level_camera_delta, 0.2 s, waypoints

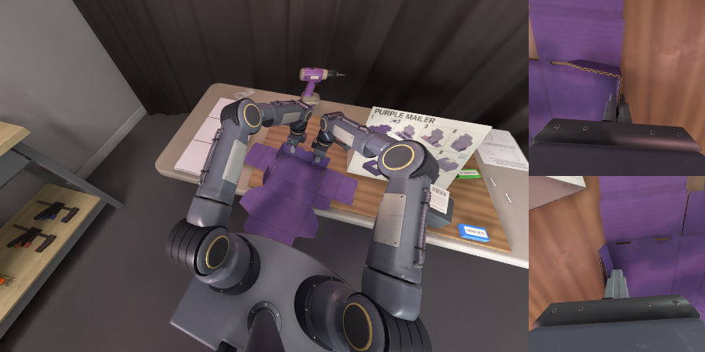R 245 690 516, 0 100 0, -46 0 -89, 0. L 141 707 589, -1 100 -3, 44 4 90, 2. Base. Camera 761, 0 85 53, 100 0 0

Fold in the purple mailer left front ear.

R501493495500500500500 L500504499501500500498 B500500500
